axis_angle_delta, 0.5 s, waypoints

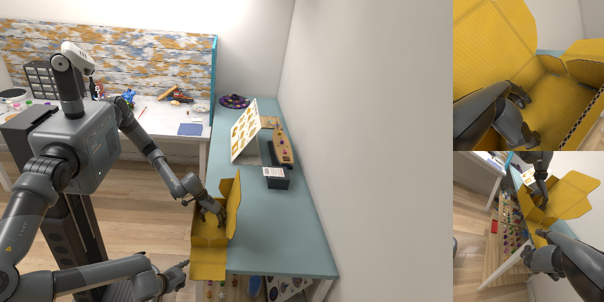R 420 -275 871, 5 5 -100, 54 84 7, 4, tips 39 71 101, 33 143 96, 6 41 64, -13 37 59. L 529 38 879, 0 -1 -100, -98 21 -1, 58, tips 15 -10 123, 27 -85 125, 6 -83 124, -16 -87 121. Base. Camera 576 -792 1838, -1 83 -56, 100 5 7

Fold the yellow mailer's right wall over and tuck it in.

right position: -3.0 -2.3 -2.1; rotation: 0.54 -0.35 -0.77 9.2; gripper: 0.4; thumb: 0.0 0.0 -0.1; index: 0.0 0.2 -0.4; middle: 0.0 -0.1 0.0; ring: 0.0 0.0 0.0
left position: -0.1 0.2 -1.1; rotation: 0.71 0.24 0.66 0.2; gripper: 6.1; thumb: 0.1 0.2 0.0; index: -0.1 0.1 0.0; middle: 0.0 -0.2 0.1; ring: 0.0 0.0 0.0
base: 0.0 0.0 0.0
